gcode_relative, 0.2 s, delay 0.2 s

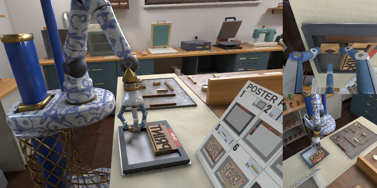R 320 -265 53, 1 -26 -96, 90 -41 13, 52, tips 0 -35 146, 31 18 147, -26 15 145. Base. Camera 298 -879 452, 8 92 -39, 99 -11 -4

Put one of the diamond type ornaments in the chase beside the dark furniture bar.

G91 G1 X0.1 Y1.9 Z-3.4 A0.0 B0.0 C0.0 S36.8
M100 (thumb) 0.0 -2.4 0.9
M100 (index) 1.7 2.9 0.7
